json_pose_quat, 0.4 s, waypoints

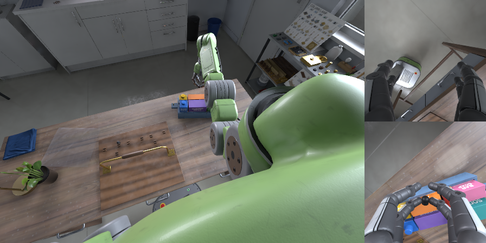R 592 -454 148, 1 0 -100, -74 -67 0, 12, tips 18 -14 146, 18 14 147, -18 15 146, -18 -15 147. L 63 596 124, 0 0 -100, 89 45 0, 126, tips 18 74 147, 18 -74 147, -18 -74 147, -18 74 147. Base. Head -30 60. Camera 90 -33 784, 43 -25 -87, -50 -87 0
{"right": {"position": [0.592, -0.454, 0.148], "rotation": [0.001, -0.914, 0.405, -0.002], "gripper": 0.012, "thumb": [0.018, -0.014, 0.146], "index": [0.018, 0.014, 0.147], "middle": [-0.018, 0.015, 0.146], "ring": [-0.018, -0.015, 0.147]}, "left": {"position": [0.063, 0.596, 0.124], "rotation": [0.000, 0.524, 0.851, 0.000], "gripper": 0.126, "thumb": [0.018, 0.074, 0.147], "index": [0.018, -0.074, 0.147], "middle": [-0.018, -0.074, 0.147], "ring": [-0.018, 0.074, 0.147]}, "base": [0.000, 0.000, 0.000], "head": [-0.523, 1.047]}

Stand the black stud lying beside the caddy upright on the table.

{"right": {"position": [0.592, -0.455, 0.148], "gripper": 0.013, "middle": [-0.018, 0.012, 0.146], "ring": [-0.018, -0.012, 0.146]}, "left": {"position": [0.064, 0.596, 0.125], "rotation": [-0.001, 0.524, 0.851, 0.000]}, "base": [-0.006, 0.014, 0.000]}
